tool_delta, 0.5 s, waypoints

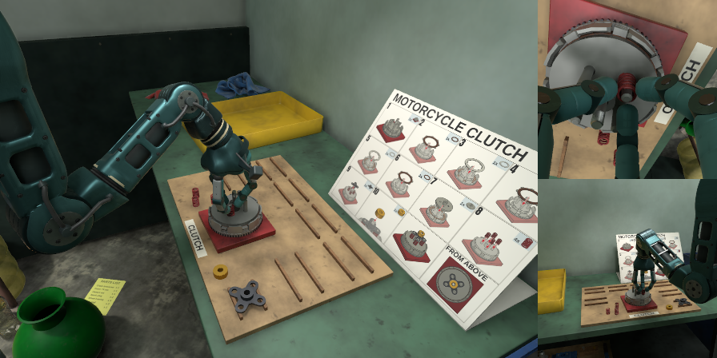R -81 446 573, 0 100 0, -98 0 -22, 17, tips 0 -18 152, 15 8 152, -14 8 152. Base. Camera 546, 1 56 83, 100 -1 0

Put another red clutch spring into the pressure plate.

R453521465500500505507t500498500i502501500m496502500 B500500500
